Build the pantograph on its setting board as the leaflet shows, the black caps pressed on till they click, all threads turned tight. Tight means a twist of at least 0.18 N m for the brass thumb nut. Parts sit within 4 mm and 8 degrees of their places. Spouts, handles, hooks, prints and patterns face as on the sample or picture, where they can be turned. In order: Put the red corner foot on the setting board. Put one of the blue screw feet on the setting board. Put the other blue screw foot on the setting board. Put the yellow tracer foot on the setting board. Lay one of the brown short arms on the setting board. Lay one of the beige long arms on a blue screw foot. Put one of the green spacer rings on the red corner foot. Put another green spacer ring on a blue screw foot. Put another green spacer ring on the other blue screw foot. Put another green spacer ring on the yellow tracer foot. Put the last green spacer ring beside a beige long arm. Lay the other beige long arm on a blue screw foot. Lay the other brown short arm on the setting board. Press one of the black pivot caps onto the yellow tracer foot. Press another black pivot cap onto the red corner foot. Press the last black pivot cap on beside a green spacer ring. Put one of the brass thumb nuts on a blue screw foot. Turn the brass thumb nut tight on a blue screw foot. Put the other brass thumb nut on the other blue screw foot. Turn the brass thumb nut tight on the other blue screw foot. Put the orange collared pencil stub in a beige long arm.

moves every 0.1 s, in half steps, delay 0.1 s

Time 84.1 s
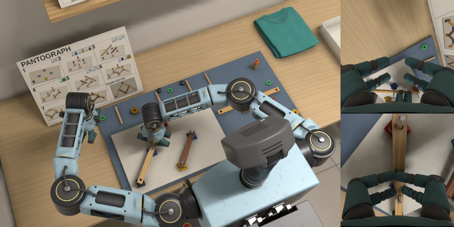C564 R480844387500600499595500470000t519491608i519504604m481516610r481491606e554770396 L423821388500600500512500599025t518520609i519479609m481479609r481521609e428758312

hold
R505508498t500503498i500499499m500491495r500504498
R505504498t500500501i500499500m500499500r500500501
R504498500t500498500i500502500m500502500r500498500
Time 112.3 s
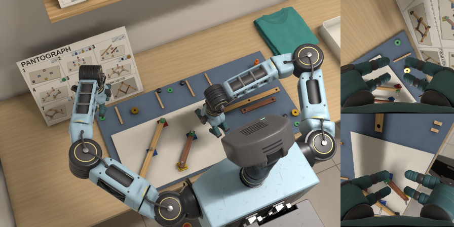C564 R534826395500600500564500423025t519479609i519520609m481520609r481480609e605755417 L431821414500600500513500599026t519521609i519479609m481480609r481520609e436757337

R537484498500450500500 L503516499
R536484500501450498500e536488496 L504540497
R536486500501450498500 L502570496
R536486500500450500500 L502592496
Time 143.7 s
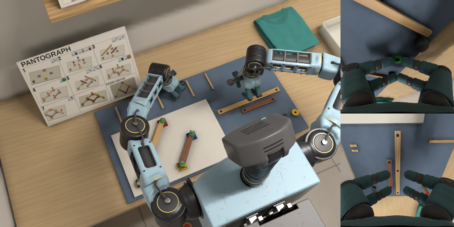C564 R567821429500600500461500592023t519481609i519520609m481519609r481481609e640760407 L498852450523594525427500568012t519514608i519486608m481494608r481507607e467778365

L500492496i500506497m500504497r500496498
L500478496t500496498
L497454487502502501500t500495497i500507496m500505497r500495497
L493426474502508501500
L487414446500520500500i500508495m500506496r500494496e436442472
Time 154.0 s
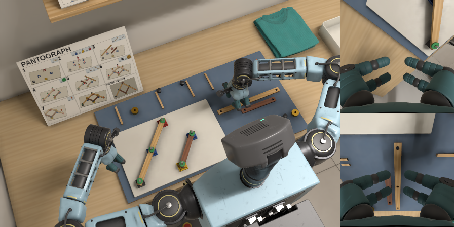C564 R559838426501600500461501592023t519481609i519520609m481519609r481481609e632764412 L438823358498600497585500447024t519520609i519480609m481480609r481520609e429766284

R488542492 L478486516506534496500
R496524496 L487490509
L494494504503512499500
hold
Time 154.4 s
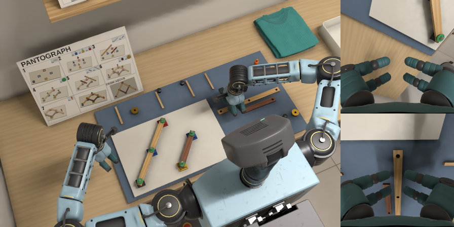C564 R556845425501600500461500592023t519481609i519520609m481519609r481481609e629767413 L435821361500600500574500433024t519520609i519480609m481480609r481520609e429766284

R503500499
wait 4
R504500500
hold
R504500500
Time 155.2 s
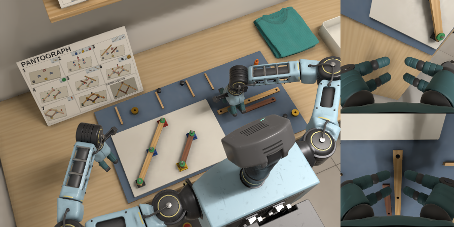C564 R557845425500600500461500592023t519481609i519520609m481519609r481481609e629768413 L435821361500600500573500431024t519520609i519480609m481480609r481520609e429766284

hold
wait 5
R503508499
R500520500
R500532500
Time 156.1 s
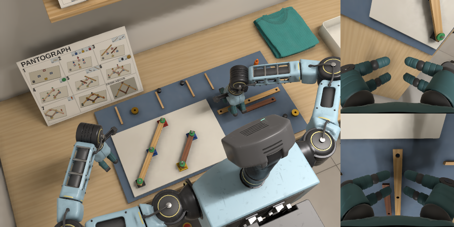C564 R557845425500600500461500592023t519481609i519520609m481519609r481481609e629768413 L435821361500600500573500432024t519520609i519480609m481480609r481520609e429766284

R501538498
R501536498
R501528498
R503518499
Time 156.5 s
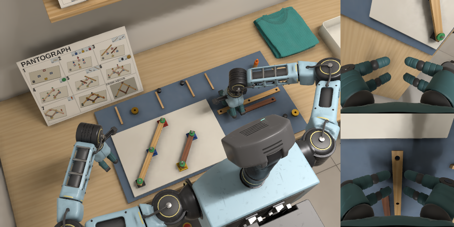C564 R557851425500600500461500592023t519481609i519520609m481519609r481481609e628770414 L435821361500600500573500432024t519520609i519480609m481480609r481520609e429766284

hold
hold
R501500498
hold
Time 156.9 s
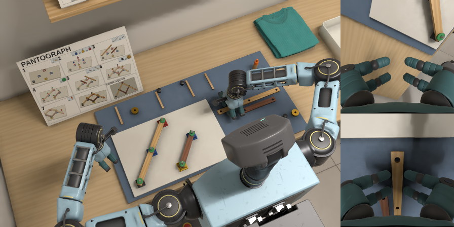C564 R557853425500600500461500592023t519481609i519520609m481519609r481481609e628771414 L435821361500600500573500432024t519520609i519480609m481480609r481520609e429766284

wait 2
Rt500505500i500495500m500495500r500505500
hold
Rt500505500i500495500m500495500
Rt500505500i500495500m500495500r500505500
Rt500505500i500495500m500495500r500505500
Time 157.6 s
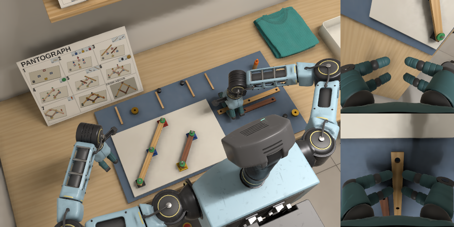C564 R557853425500600500461500592015t519485609i519516609m481516609r481485609e627771414 L435821361500600500573500432024t519520609i519480609m481480609r481520609e429766284

Rt500499500i500501500m500501500
R503502499t500503498i500496498m500496498r500504498
Ri500495496m500495496r500504496
R502500501t500504497i500494496m500493496r500505496
R500490500i500493496r500506496
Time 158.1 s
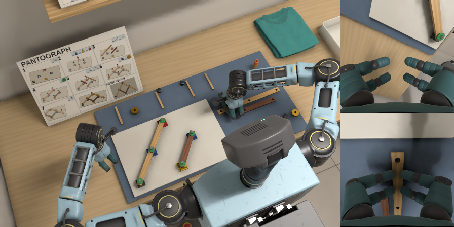C564 R557853425500600500461500592010t519488609i519514609m481514609r481488609e628771414 L435821361500600500573500432024t519520609i519480609m481480609r481520609e429766284

R496476498500502500500t500504498m500492496
R479460489500510500500t500505497i500492495m500492495r500507495
R456450480500520500500r500508495
R428450470500530500500t500506496i500491494m500491494r500509494
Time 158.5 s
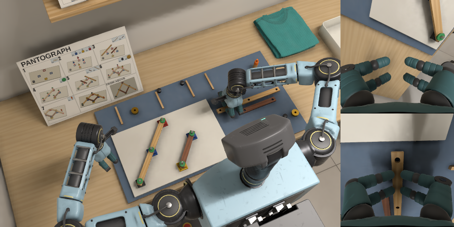C564 R555849425500600500463500593009t519488609i519513609m481513609r481488609e627770414 L435821361500600500573500432024t519520609i519480609m481480609r481520609e429766284

R404454463500538500500
R389460458500546500500t500507496i500490493m500489493r500510493 L501500498
R381464456500548500500e389490516
R378466452500550500500t500507495i500489492m500488491r500511492
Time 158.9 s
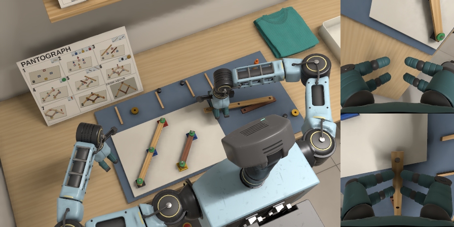C564 R540842419501600500483500599009t519488609i519513609m481513609r481488609e616768417 L435821361500600500573500432024t519520609i519480609m481480609r481520609e429766284

R378466452500550500500
R377468451501550503500
R378468452501550503500
R378470452501550503500
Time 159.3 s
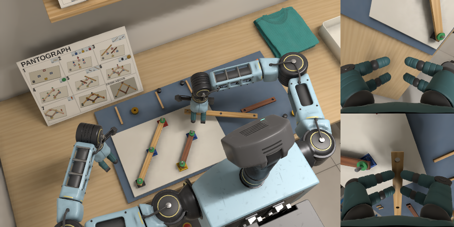C564 R520837412501600500511500599009t519488609i519513609m481513609r481488609e597767418 L435821361500600500573500432024t519520609i519480609m481480609r481520609e429766284

R382472454501550503500
R398480458501544503500
R419488466501534503500
R446500478501522503500
